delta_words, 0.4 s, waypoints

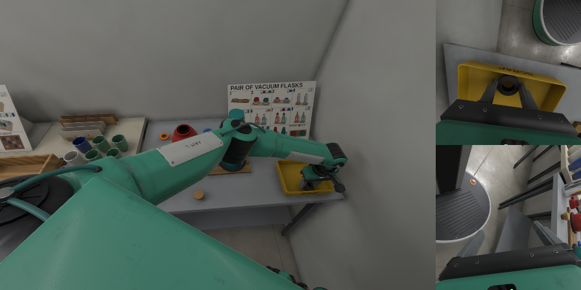R 127 742 43, -68 68 29, -43 -69 58, 110. L 384 711 372, -1 100 0, -100 -1 -9, 47. Base. Head 27 50. Camera 736, 0 77 64, 100 0 0

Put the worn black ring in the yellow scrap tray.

R right 0 L left 1 down 1 near 1 tipaway 0 open 14 B500500500
